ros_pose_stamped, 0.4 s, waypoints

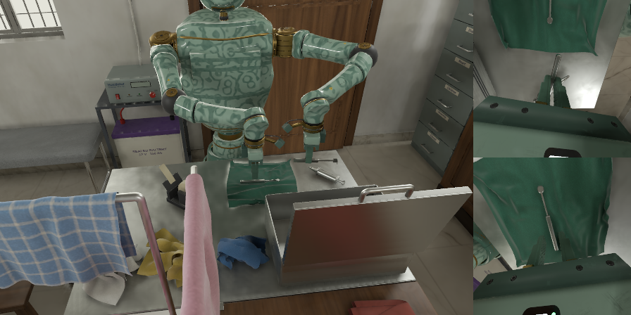R 489 88 46, 1 0 -100, 100 0 1, 26. L 476 277 90, 0 0 -100, -99 17 0, 8. Base. Camera 1381 25 769, -81 0 -59, 3 100 -3
right_pose: {position: {x: 0.4887, y: 0.0883, z: 0.0463}, orientation: {x: 0.706, y: 0.708, z: 0.004, w: 0.003}}
right_gripper: {position: 0.0263}
left_pose: {position: {x: 0.4763, y: 0.2772, z: 0.0900}, orientation: {x: -0.646, y: 0.764, z: 0.001, w: 0.002}}
left_gripper: {position: 0.0080}
base: {forward: 0.0000, left: 0.0000, turn_left: 0.000}

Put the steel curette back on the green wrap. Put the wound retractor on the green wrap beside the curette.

right_pose: {position: {x: 0.4829, y: 0.0521, z: 0.0836}, orientation: {x: 0.706, y: 0.708, z: 0.004, w: 0.004}}
right_gripper: {position: 0.0433}
left_pose: {position: {x: 0.4763, y: 0.2773, z: 0.0902}, orientation: {x: -0.646, y: 0.764, z: 0.001, w: 0.002}}
left_gripper: {position: 0.0000}
